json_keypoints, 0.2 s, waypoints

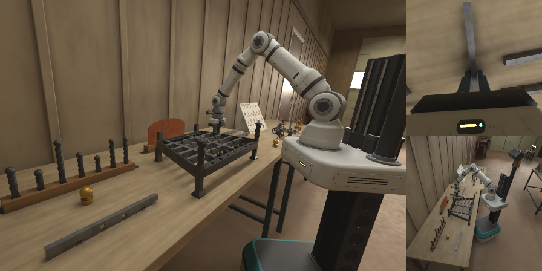R 455 -376 18, -1 1 -100, -69 -72 0, 17. Base. Camera 547 759 329, -1 -97 -26, -100 -1 7
{"arm": {"points": [455.8, -376.7, 138.4, 467.9, -362.5, 18.4, 441.9, -389.5, 18.5]}, "base": [0.0, 0.0, 0.000]}

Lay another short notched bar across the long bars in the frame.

{"arm": {"points": [455.5, -375.7, 142.7, 461.6, -368.6, 22.7, 447.9, -383.2, 22.8]}, "base": [1.2, 0.0, 0.000]}
